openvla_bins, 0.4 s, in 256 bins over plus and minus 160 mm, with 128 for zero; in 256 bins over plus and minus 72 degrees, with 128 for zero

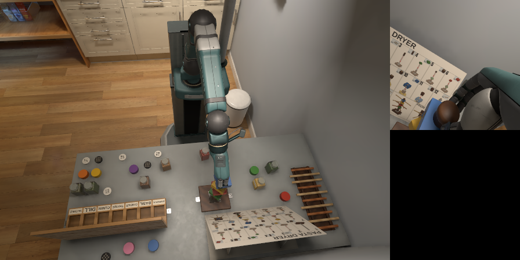R 107 177 792, 12 51 85, -4 86 -51, 27, tips 10 25 124, 20 68 125, 4 65 124. Base. Camera 1115, 3 -51 -86

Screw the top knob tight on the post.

127 128 128 125 147 135 32 129 128 128 128 128 128 128 129 129 128 128 128
